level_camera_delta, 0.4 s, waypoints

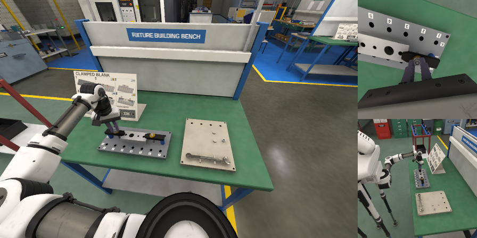R -336 474 412, 0 100 0, -94 0 -34, 16. Base. Head 8 44. Camera 556, 0 70 72, 100 0 0

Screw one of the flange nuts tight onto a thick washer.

R500500500500513500511 B500500500
